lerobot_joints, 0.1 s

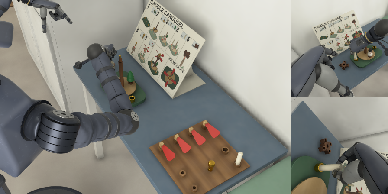R joints 51 12 -51 94 17 -77 1, 631 -8 855, 38 -27 -88, 70 71 8, 4, tips 17 32 124, 17 58 125, 7 45 63, -10 43 56, -22 42 51. L joints 65 50 -36 90 102 -79 -3, 559 212 1029, -15 -40 -90, -74 66 -17, 72, tips 15 12 123, 15 -105 124, 6 -44 74, -10 -40 66, -21 -39 60. Torso joints 596. Base. Camera -324 -739 1838, 61 36 -71, 50 -87 -1
{"right_j1.pos": 50.9, "right_j2.pos": 11.6, "right_j3.pos": -51.2, "right_j4.pos": 93.6, "right_j5.pos": 17.3, "right_j6.pos": -77.1, "right_j7.pos": 1.2, "right_grip.pos": 5, "right_thumb_x.pos": 16.6, "right_thumb_y.pos": 32.3, "right_thumb_z.pos": 124.2, "right_index_x.pos": 16.5, "right_index_y.pos": 58.2, "right_index_z.pos": 125.4, "right_middle_x.pos": 6.8, "right_middle_y.pos": 45.2, "right_middle_z.pos": 62.5, "right_ring_x.pos": -9.9, "right_ring_y.pos": 43.0, "right_ring_z.pos": 55.7, "right_little_x.pos": -21.8, "right_little_y.pos": 41.5, "right_little_z.pos": 51.2, "left_j1.pos": 64.6, "left_j2.pos": 50.4, "left_j3.pos": -36.3, "left_j4.pos": 90.2, "left_j5.pos": 101.6, "left_j6.pos": -79.2, "left_j7.pos": -2.6, "left_grip.pos": 75, "left_thumb_x.pos": 15.1, "left_thumb_y.pos": 12.3, "left_thumb_z.pos": 123.0, "left_index_x.pos": 15.1, "left_index_y.pos": -105.5, "left_index_z.pos": 123.6, "left_middle_x.pos": 6.3, "left_middle_y.pos": -43.7, "left_middle_z.pos": 74.4, "left_ring_x.pos": -9.9, "left_ring_y.pos": -40.2, "left_ring_z.pos": 66.0, "left_little_x.pos": -21.4, "left_little_y.pos": -39.0, "left_little_z.pos": 59.7, "t1.pos": 595.9, "forward.pos": 0.0, "left.pos": 0.0, "turn_left.pos": 0.0}

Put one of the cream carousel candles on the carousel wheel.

{"right_j1.pos": 50.1, "right_j2.pos": 11.7, "right_j3.pos": -51.5, "right_j4.pos": 93.1, "right_j5.pos": 16.6, "right_j6.pos": -76.0, "right_j7.pos": 1.4, "right_grip.pos": 0, "right_thumb_x.pos": 17.3, "right_thumb_y.pos": 44.3, "right_thumb_z.pos": 120.4, "right_index_x.pos": 17.7, "right_index_y.pos": 47.5, "right_index_z.pos": 121.7, "right_middle_x.pos": 6.7, "right_middle_y.pos": 45.3, "right_middle_z.pos": 62.5, "right_ring_x.pos": -10.2, "right_ring_y.pos": 42.4, "right_ring_z.pos": 55.8, "right_little_x.pos": -21.1, "right_little_y.pos": 40.6, "right_little_z.pos": 51.9, "left_j1.pos": 64.5, "left_j2.pos": 50.4, "left_j3.pos": -36.3, "left_j4.pos": 90.3, "left_j5.pos": 101.6, "left_j6.pos": -79.2, "left_j7.pos": -2.6, "left_grip.pos": 75, "left_thumb_x.pos": 15.0, "left_thumb_y.pos": 12.0, "left_thumb_z.pos": 123.1, "left_index_x.pos": 15.4, "left_index_y.pos": -105.7, "left_index_z.pos": 124.2, "left_middle_x.pos": 6.1, "left_middle_y.pos": -43.8, "left_middle_z.pos": 73.8, "left_ring_x.pos": -9.9, "left_ring_y.pos": -40.2, "left_ring_z.pos": 65.8, "left_little_x.pos": -21.1, "left_little_y.pos": -39.0, "left_little_z.pos": 59.7, "t1.pos": 595.9, "forward.pos": 0.0, "left.pos": -0.1, "turn_left.pos": 0.0}
